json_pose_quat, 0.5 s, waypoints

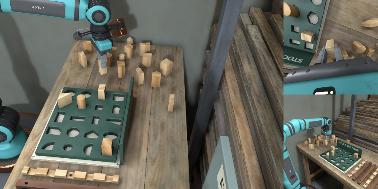R 533 68 120, 0 1 -100, -50 87 1, 24. Camera 695 -863 791, 0 75 -67, 100 3 4
{"arm": {"position": [0.533, 0.068, 0.120], "rotation": [0.002, -0.257, 0.966, 0.005], "gripper": 0.024}}

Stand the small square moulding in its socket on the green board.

{"arm": {"position": [0.538, -0.061, 0.132], "rotation": [-0.001, -0.030, 1.000, 0.002], "gripper": 0.000}}
